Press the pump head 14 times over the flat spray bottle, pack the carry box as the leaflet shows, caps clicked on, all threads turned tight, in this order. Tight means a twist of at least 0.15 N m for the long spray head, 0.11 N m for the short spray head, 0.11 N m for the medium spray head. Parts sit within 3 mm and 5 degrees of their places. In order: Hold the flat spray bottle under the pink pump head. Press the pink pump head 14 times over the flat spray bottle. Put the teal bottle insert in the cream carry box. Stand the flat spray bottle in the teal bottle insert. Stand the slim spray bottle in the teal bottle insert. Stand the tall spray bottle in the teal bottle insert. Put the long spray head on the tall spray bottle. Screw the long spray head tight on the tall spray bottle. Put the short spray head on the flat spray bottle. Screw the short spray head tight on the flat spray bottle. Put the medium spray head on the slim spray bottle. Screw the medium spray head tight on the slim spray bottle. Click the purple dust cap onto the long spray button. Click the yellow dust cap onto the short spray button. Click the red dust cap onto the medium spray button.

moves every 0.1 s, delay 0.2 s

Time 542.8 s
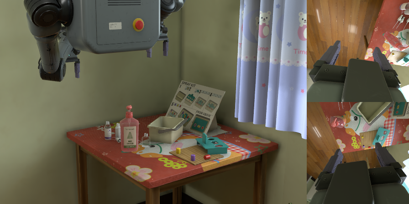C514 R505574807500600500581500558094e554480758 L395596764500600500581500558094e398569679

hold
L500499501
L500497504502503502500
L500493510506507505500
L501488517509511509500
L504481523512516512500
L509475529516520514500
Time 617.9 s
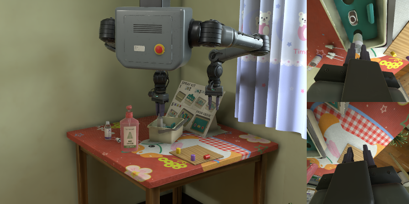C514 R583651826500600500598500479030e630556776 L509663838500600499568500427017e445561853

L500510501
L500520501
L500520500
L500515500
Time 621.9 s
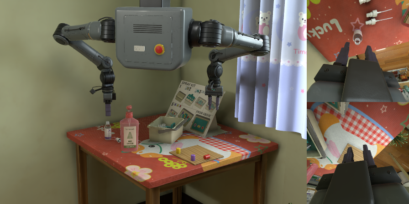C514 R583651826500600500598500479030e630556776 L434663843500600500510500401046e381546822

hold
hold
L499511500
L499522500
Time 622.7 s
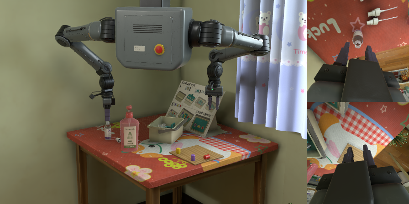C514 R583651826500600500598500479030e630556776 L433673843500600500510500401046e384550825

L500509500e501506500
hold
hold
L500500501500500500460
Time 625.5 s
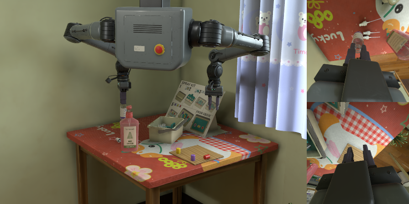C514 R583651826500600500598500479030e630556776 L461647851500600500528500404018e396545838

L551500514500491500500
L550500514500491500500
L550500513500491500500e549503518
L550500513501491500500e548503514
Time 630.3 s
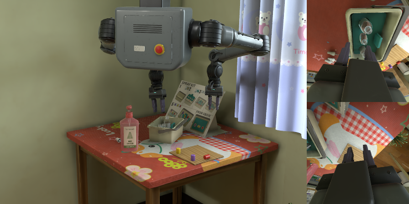C514 R583651826500600500598500479030e630556776 L507665862511598485585483451044e438563851

L481500493491485498500
L481500493491485498500
L480499493490485499500
L480499493490485499500
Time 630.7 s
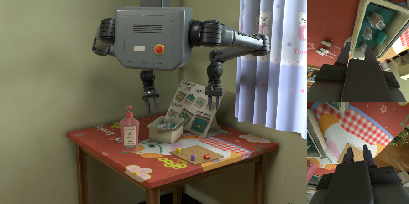C514 R583651826500600500598500479030e630556776 L497664859520595475594474478044e424566847

L480499494490485499500
L480500493489486500500
L481499493489486500500e483498493
L480499493489486500500
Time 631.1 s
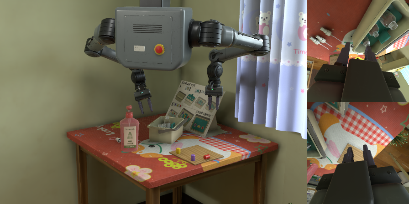C514 R583651826500600500598500479030e630556776 L488664856528590465596472504044e415567844

L479500493489486501500
L480503493488486501500
L481505493488487501500
L481509493488487502500
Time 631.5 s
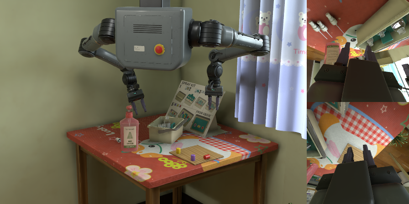C514 R583651826500600500598500479030e630556776 L479664853536583457592476529044e408567840

L480516493488487502500
L480523493488488502500
L480530493487488502500
L482533494488489502500
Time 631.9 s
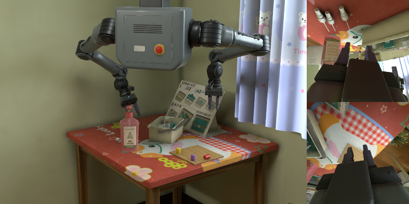C514 R583651826500600500598500479030e630556776 L472669850542577451586484548044e406569838

L484531495490491502500
L488525496492493502500
L493516497495495502500
L496509499497497501500
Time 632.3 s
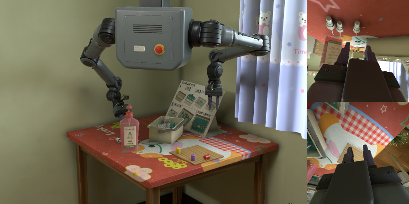C514 R583651826500600500598500479030e630556776 L464683848548569445578496563044e412578837

L497505500
hold
hold
hold
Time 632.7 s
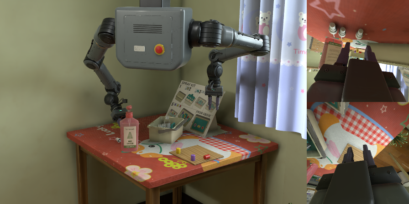C514 R583651826500600500598500479030e630556776 L462687847549567444575500566044e417582837

L500500500
hold
hold
L503509497
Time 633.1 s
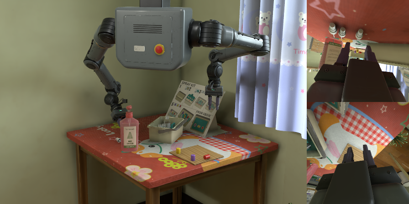C514 R583651826500600500598500479030e630556776 L462687847549567444575500566044e417582837

L507517493
L508519491499500500500
L506517494
L505514495
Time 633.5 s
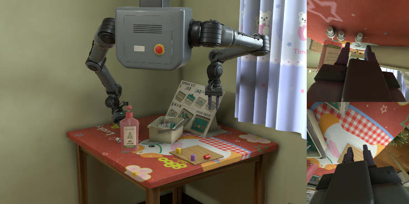C514 R583651826500600500598500479030e630556776 L465692844549567444575500566044e422586836

L504512495
L502508497
hold
L500500501
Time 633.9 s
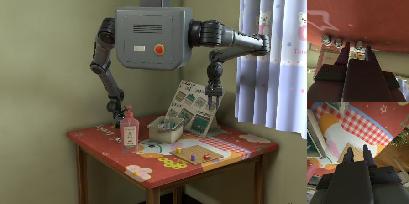C514 R583651826500600500598500479030e630556776 L466697843549567444575500566044e427590835

L499500500500500500460
L500500500500500500460
L500500500500500500460
hold
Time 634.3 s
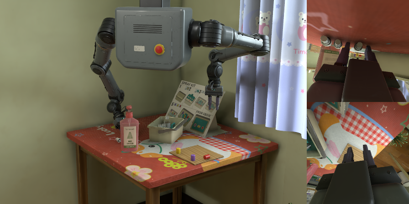C514 R583651826500600500598500479030e630556776 L466698843549567444575500566044e427590835

L500500500500500500471
hold
hold
hold
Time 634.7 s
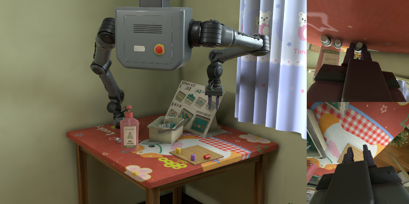C514 R583651826500600500598500479030e630556776 L466698843549567444575500566022e427590835

hold
hold
hold
hold
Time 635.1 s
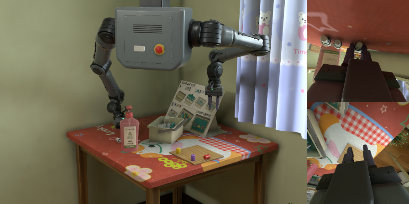C514 R583651826500600500598500479030e630556776 L467698843549567444575500566022e427590835

hold
hold
L500484500e477486501
L501467500501500500500
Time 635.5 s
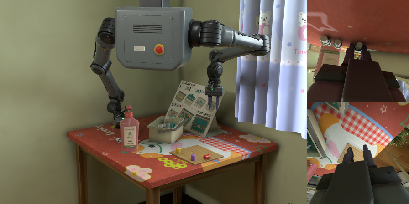C514 R583651826500600500598500479030e630556776 L467698843549567444575500566022e427590835

L502457503504501499500
L506454503506502497500
L511452504509503496500
L512450505511504496500
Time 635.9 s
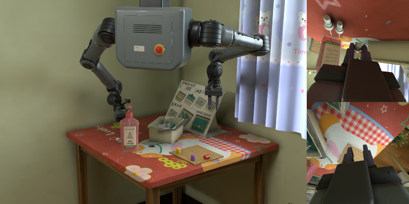C514 R583651826500600500598500479030e630556776 L467683843549569446576497565022e412582834

L512450505511504496500e471471493
L513451505512505495500e476472494
L515455506513505495500
L516460507514506495500
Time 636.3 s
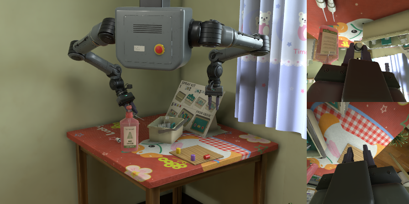C514 R583651826500600500598500479030e630556776 L473659846550575457579479557022e394566830

L517469507516506496500
L517478507516507497500
L517487507516507497500
L517493508516507497500
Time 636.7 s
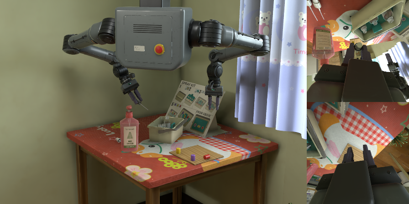C514 R583651826500600500598500479030e630556776 L481645849551581471583463542022e389560828

L516497508516507498500
L517499508517506499500
L517500507517507499500
L517501507516507499500
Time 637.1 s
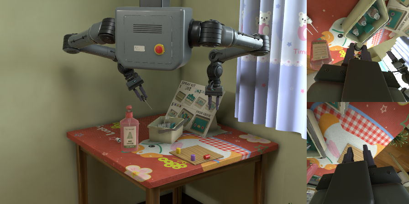C514 R583651826500600500598500479030e630556776 L487643852551584484585453525022e390560829

L516501508516507500500
L516500507516507501500
L516500507516507502500
L516500507516507502500e510503507
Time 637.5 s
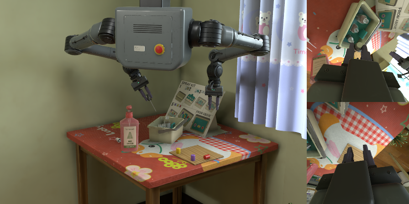C514 R583651826500600500598500479030e630556776 L495643856550586502586450501022e393562830

L516500508516507503500
L516499508517508503500
L516500507516508503500
L516500507516507504500
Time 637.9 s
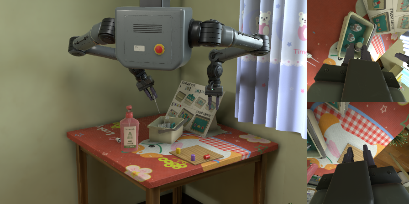C514 R583651826500600500598500479030e630556776 L502643859548586518587456478022e397565834

L516500507516507505500
L516499507516507505500
L515499508515506505500
L515499507515506506500
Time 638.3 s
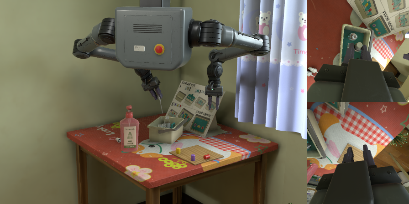C514 R583651826500600500598500479030e630556776 L510643862545583533586470459022e403568836

L516499507515507507500
L515500507515506507500e519504509
L512504506513505506500e516504506
L509508504509504505500
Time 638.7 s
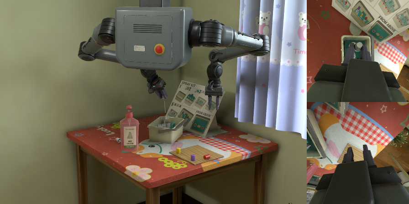C514 R583651826500600500598500479030e630556776 L516642865541579546584487447022e409571838

L506507502505502503500
L504504502503501501500
L502502501502501500500
hold
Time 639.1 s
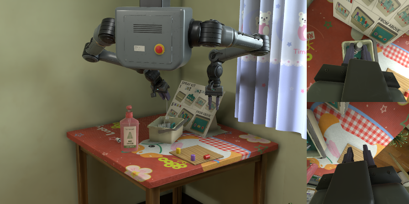C514 R583651826500600500598500479030e630556776 L519645867539575553582499442022e415573841

L500501500
hold
L500500500
hold
